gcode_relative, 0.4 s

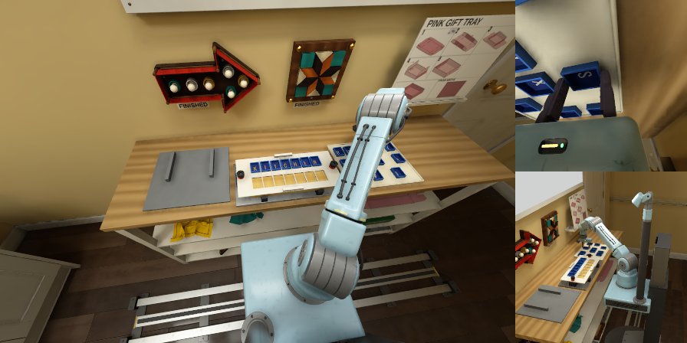R 547 -438 26, 0 0 -100, 100 0 0, 49. Base. Camera 13 175 614, 59 -8 -80, -13 -99 0

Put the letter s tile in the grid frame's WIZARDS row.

G91 G1 X-9.2 Y19.9 Z34.3 A0.0 B0.0 C0.0 S45.5
